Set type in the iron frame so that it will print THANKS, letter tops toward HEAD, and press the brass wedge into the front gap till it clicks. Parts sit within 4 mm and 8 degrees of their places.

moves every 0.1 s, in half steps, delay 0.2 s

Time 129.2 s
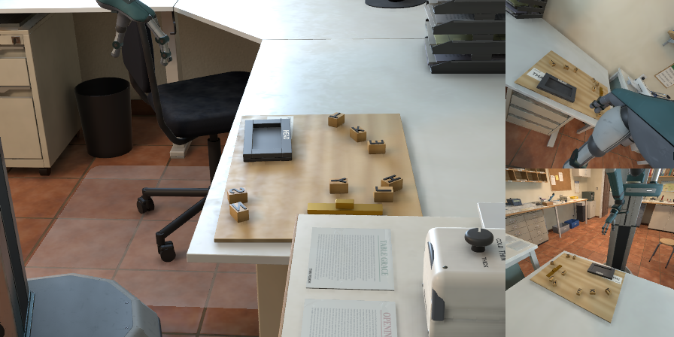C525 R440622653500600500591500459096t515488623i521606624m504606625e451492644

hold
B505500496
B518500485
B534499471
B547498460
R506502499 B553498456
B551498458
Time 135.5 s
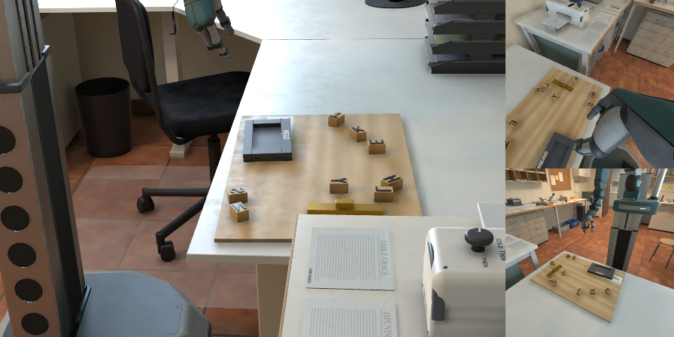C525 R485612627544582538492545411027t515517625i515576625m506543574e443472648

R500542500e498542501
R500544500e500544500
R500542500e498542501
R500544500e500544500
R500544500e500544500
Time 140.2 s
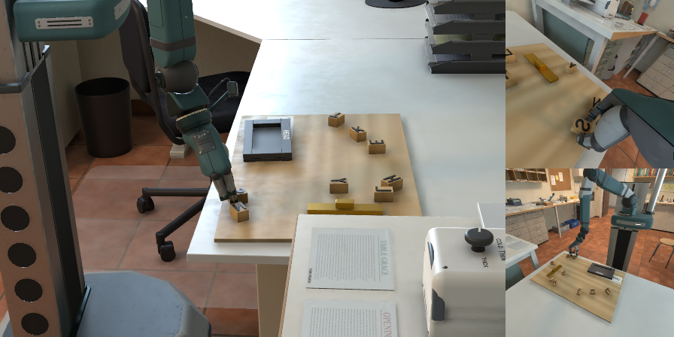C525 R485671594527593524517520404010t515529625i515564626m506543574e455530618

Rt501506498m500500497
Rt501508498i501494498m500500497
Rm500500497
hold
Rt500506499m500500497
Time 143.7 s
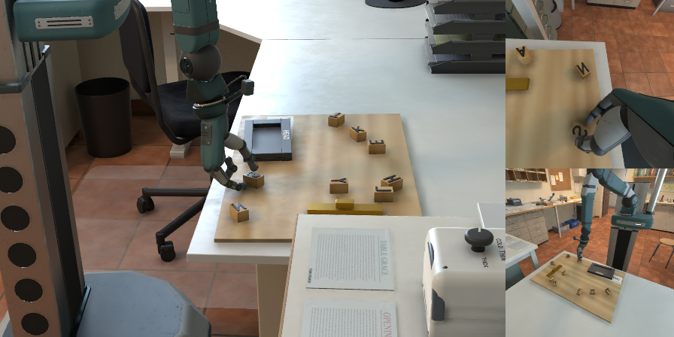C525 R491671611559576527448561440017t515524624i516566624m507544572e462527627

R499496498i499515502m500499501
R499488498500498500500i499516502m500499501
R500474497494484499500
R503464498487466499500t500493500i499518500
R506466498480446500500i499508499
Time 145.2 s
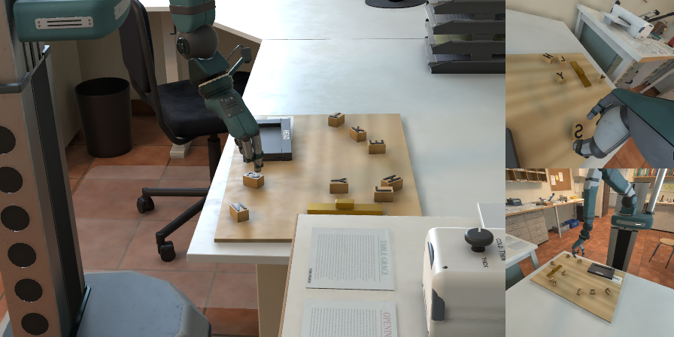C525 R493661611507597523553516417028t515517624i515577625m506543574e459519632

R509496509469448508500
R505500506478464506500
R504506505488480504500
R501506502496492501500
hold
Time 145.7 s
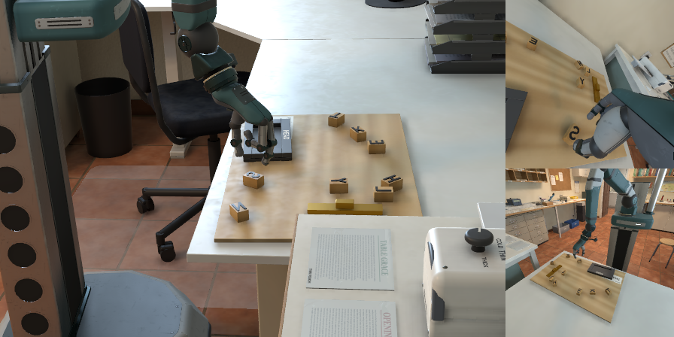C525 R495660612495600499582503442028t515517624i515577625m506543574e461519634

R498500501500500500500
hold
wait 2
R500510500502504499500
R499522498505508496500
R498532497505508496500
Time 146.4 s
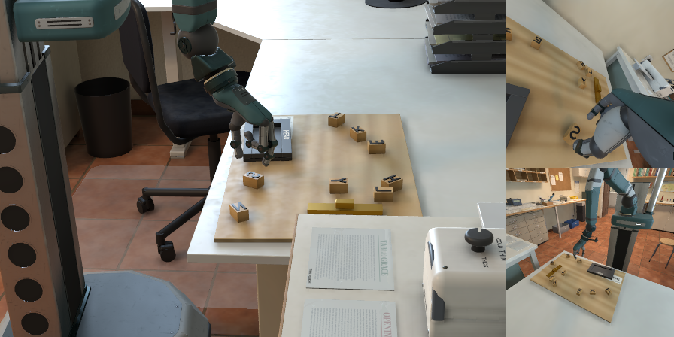C525 R494661612496600499581503442028t515517624i515577625m506543574e462520633

R499536498503506498500
R499532498
R500526500
R500516500
R500510500
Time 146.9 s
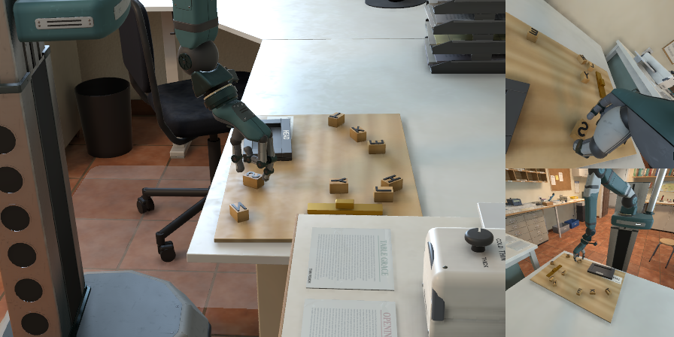C525 R494669612497600501579503438028t515517624i515577625m506543574e465528630

hold
hold
hold
Rt501504500i500495500
hold
Rt500504500i500495500
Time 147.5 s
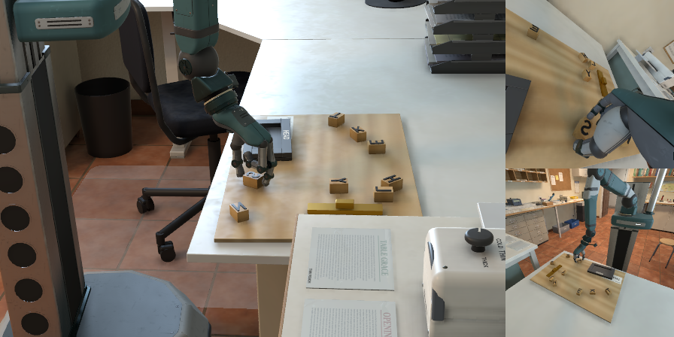C525 R494671612497600501579503438027t515518624i515575625m506543574e466529630

Rt500503500i500495500
Rt500503500i500495500
Rt500503500i500495500
Rt500499500i500499500
Rt500503500i500496499m500500499
Rt500505499i500495498m500500497
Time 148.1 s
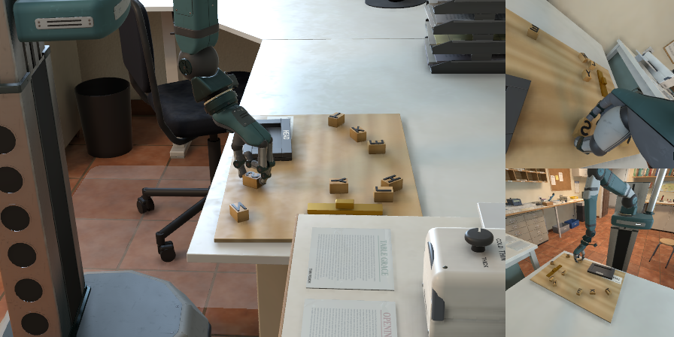C525 R494670612497600501579503438019t515522624i516569626m506543574e466529630

Rt500506499i500494499
Rt500506499m500500497
Rm500500497
Rm500500497
Rm500500497
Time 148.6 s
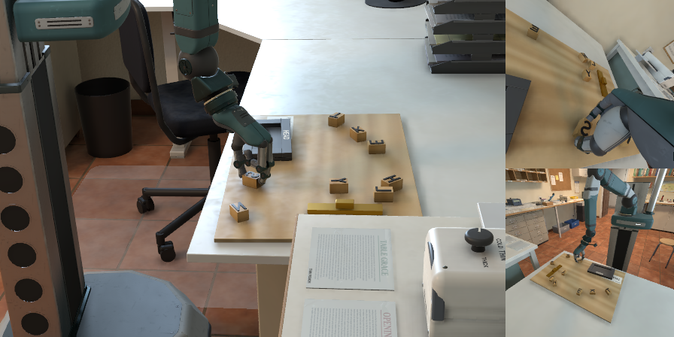C525 R494671612497600501579503438018t515523624i515568626m506544570e466529630

hold
R500496500
R500490500
R500472503
R501452509500498500500
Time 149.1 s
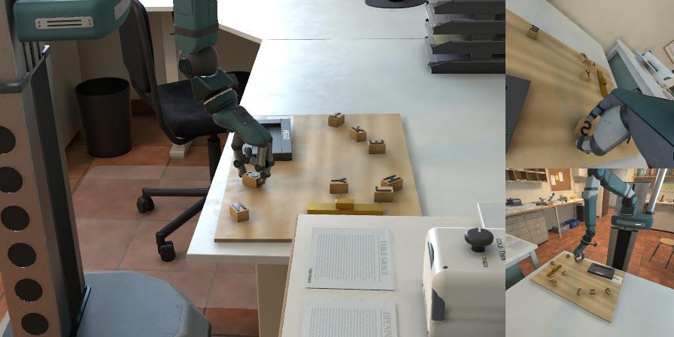C525 R494669612497600501579503438018t515522624i515568626m506544567e465528630

R507446537500490500500
R513462579498478501500
R519480610498468501500
R521490623498464501500
R521492628498462501500
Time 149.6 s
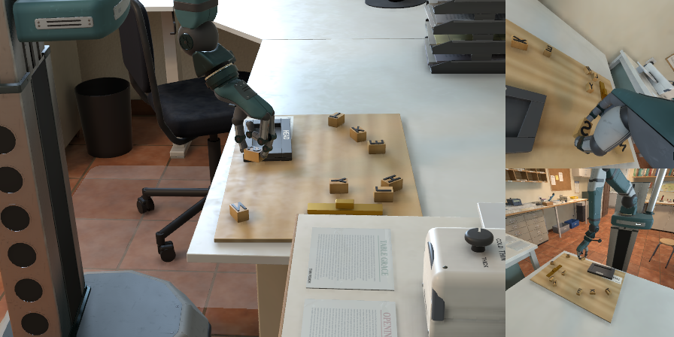C525 R496660625497600500586503450018t515522624i515568626m506544567e465519640

R523494630498462501500
R524494631498460501500
R524494631498460501500
R519496625498462501500
R518502613500466500500
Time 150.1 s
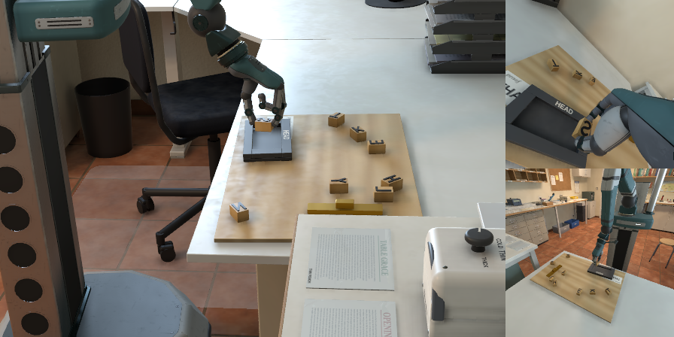C525 R502658657496600496598503482018t515522624i515568626m506544567e472516661

R514510584500476500500
R509520546500488500500
R503520520
R500512507
R501504504500500500500
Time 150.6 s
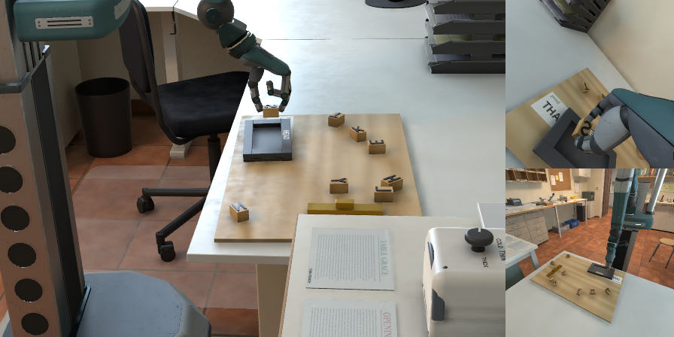C525 R504661673497600495600503500018t515522624i515568626m506544567e476519672

hold
hold
R500500500500500500500
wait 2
R502510499503502500500
R502520499503506500500
R502526499
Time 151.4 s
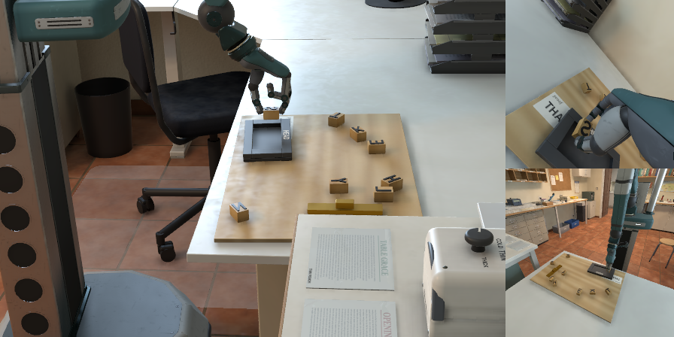C525 R504661674497600495600503500018t515522624i515568626m506544567e477520672

R500526500502502499500
R500520500
R500514500
R502508503500498500500
R503506508
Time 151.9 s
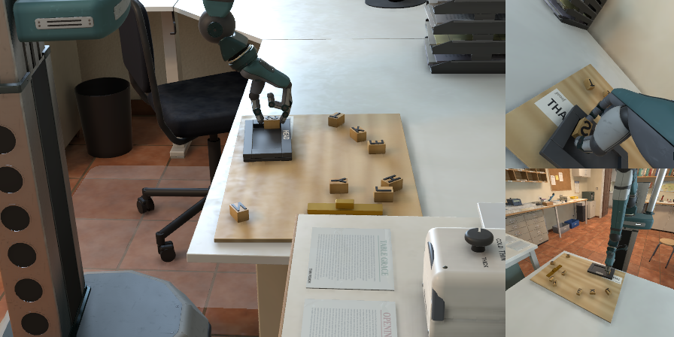C525 R505667674497600497600503497018t515522624i515568626m506544567e480526672

R503506508500498500500
R503506508
hold
hold
hold
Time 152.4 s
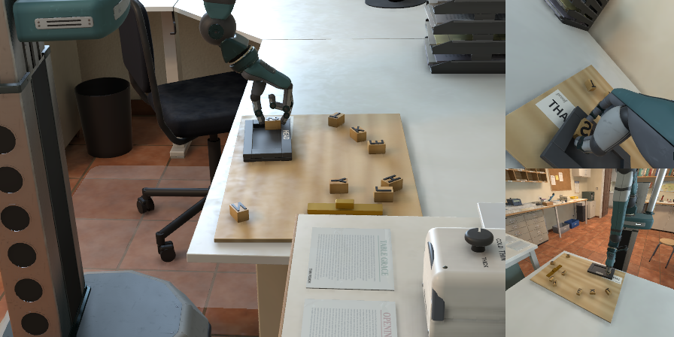C525 R505668675498600497600502499018t515522624i515567625m506543567e481526673

Rt500503500i501498500
R500506503500498503500t500501500i500500501
Rt500498500i500502500
Rt500496500i500505500
Rt500495500i500509500m500500502
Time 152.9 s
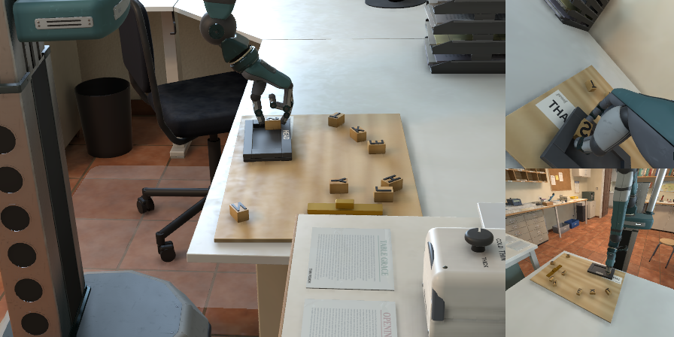C525 R505668675497600497600503499020t515520625i515567626m506543567e480526673

Ri500511500
Rt501500500i501511501m500500502
Rt501502500i501511501m500500502
Rm500500505
Ri500509501m500500505
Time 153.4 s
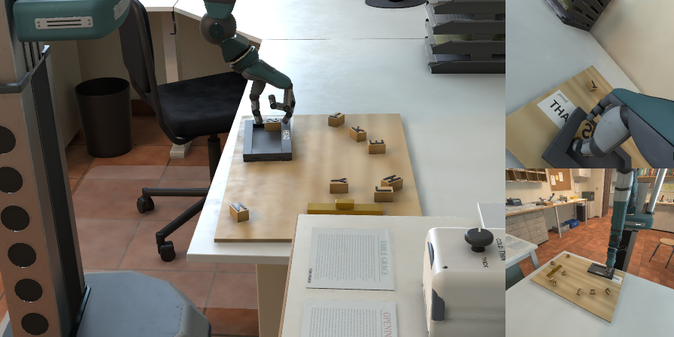C525 R505668675497600497600503499026t515517625i516573625m506543569e480526673

hold
Ri499508501
hold
R502502499
R502496499
R505484496
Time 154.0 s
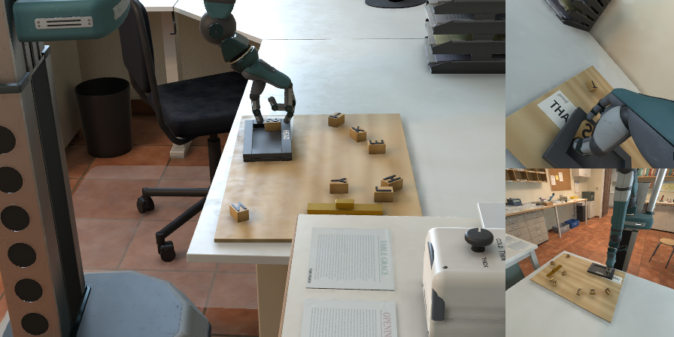C525 R505668675497600497600503499028t515518625i515578625m506543574e480526673

R512466496498498501500i500498500
R537462493492490503500t500505500i500490500
R571474485488482507500i500489500
R597488481481476509500t500506499i501497499m500500499
R608492478481472509500t500502500i500497500m500500501
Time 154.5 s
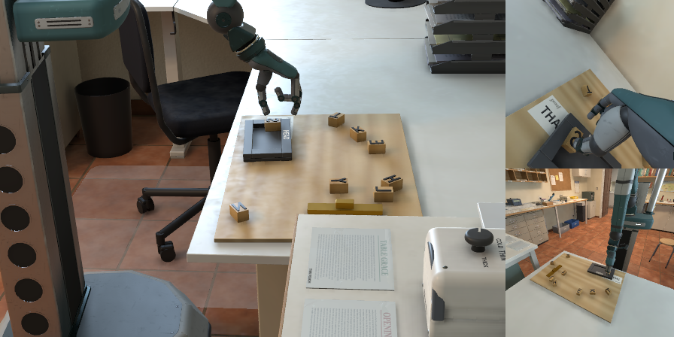C525 R513661673495600491600505506022t515521625i515574626m506543574e477520673

R606494479481470509500t500503499i500494499m500500499
R608494478481470509500t500503499i500492499m500500497
R602498480483472507500t500499500i500499500m500501500
R589502482486476505500m500500502
R563510484491484504500
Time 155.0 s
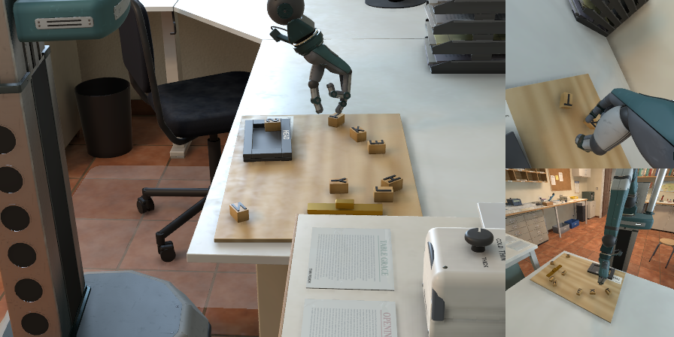C525 R540660667491596474594517529015t516526624i515567625m506543572e480525672

R532518489i500501500m500500501
R510518493
hold
hold
hold
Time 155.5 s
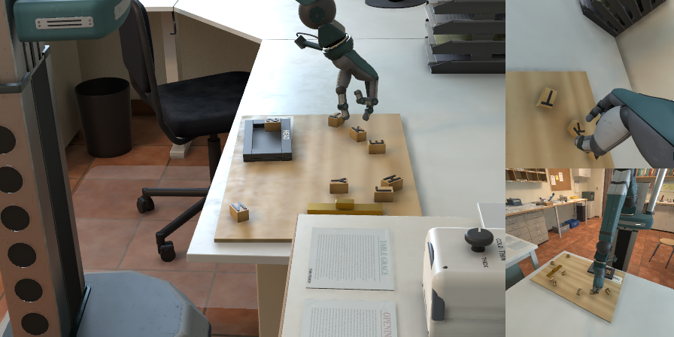C525 R549663664491595469592520535019t515523624i515570625m506543574e483531671

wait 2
R502512496
R504524492
R504532492500502500500
R504532492
R502524493
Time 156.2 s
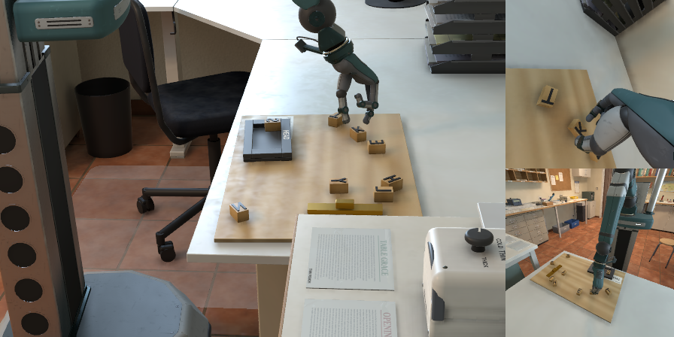C525 R549666663491595469592520535019t515523624i515570625m506543574e484535670

R502514496
hold
R500502500
Rt500505500i500495500
hold
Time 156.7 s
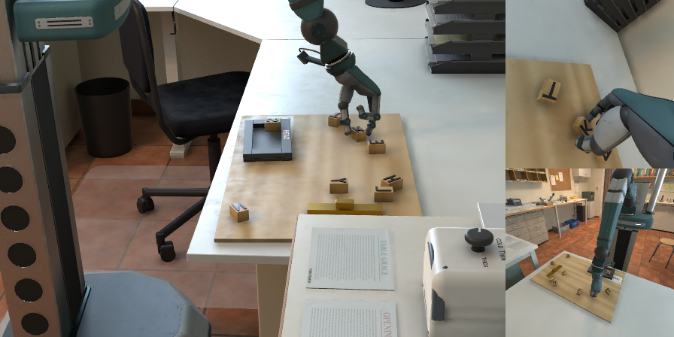C525 R550671662491595469592520534019t515523624i515570625m506543574e486538670

Ri500495500
Rt500504500i500495500
Ri500495500
Rt500501500i500499500
Rt500503499i500496499m500500499
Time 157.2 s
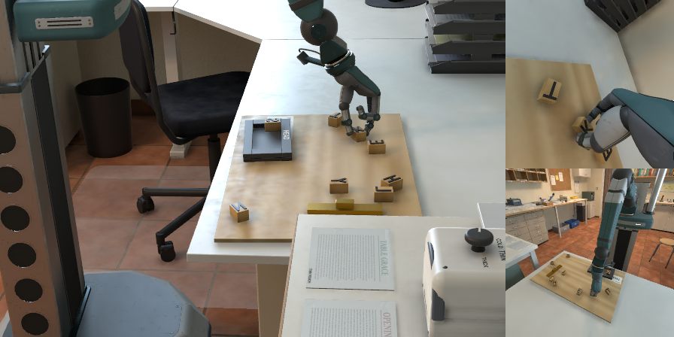C525 R550671662491595469592520534011t515529624i515565626m506543574e486538670

Rt500505499i500495498m500500497
Rt500506499i501493498
Ri501494499m500500497
Rm500500497
Rm500500497
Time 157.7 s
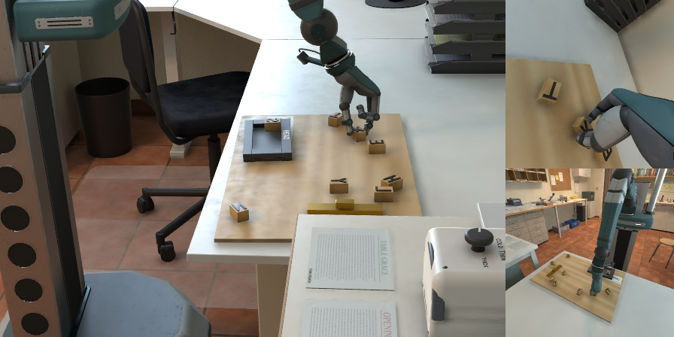C525 R550671662491595469592520534009t515529624i515563625m506544571e486538670

Rm500500497
R500498500
R500492500
R500484500500498500500
R498470501494488505500
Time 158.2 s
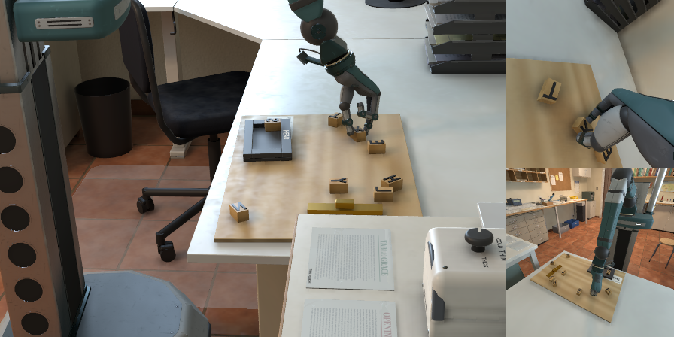C525 R550670662491595469592520534009t515529624i515563626m507544568e485537670

R498464504487474509500
R499474508481456514500
R499490508476444518500
R499502508475438520500
R499504508478436521500
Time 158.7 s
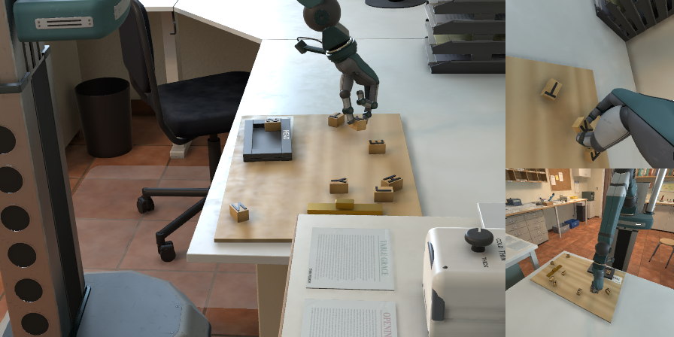C525 R549664663493590457580530551009t515529624i515563626m507544567e484533672

R497506510478434521500
R496506508480434520500
R495506506483434520500
R496506505484436519500
R497514502489450515500
